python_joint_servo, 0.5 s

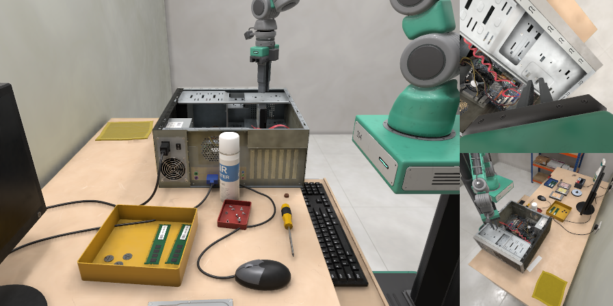R joints 46 23 9 89 0 60 170, 416 -367 196, 0 1 -100, -59 -81 0, 15. Torso joints 533. Camera 520 797 497, 1 -90 -43, -100 -1 -1
arm.servo_j([0.802, 0.403, 0.157, 1.546, -0.002, 1.042, 2.967])
arm.gripper.move(0.015)
torso.move(0.533)

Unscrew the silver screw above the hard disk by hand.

arm.servo_j([0.802, 0.419, 0.169, 1.547, 0.001, 1.013, 2.969])
